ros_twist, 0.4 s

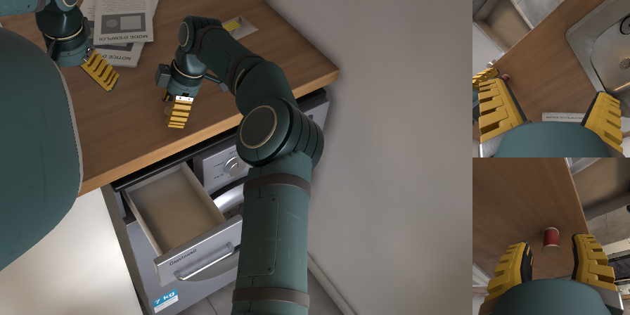R 657 106 239, -14 31 -94, -91 -42 0, 53. L 566 246 370, 0 0 -100, 0 100 0, 87. Camera -20 -165 995, 61 11 -79, 22 -97 3

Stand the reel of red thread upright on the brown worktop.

right_twist: {linear: {x: -0.043, y: -0.083, z: 0.169}, angular: {x: 0.00, y: 0.00, z: 0.00}}
right_gripper: {position: 0.079}
left_twist: {linear: {x: 0.000, y: 0.000, z: 0.000}, angular: {x: 0.00, y: 0.00, z: 0.00}}
left_gripper: {position: 0.087}
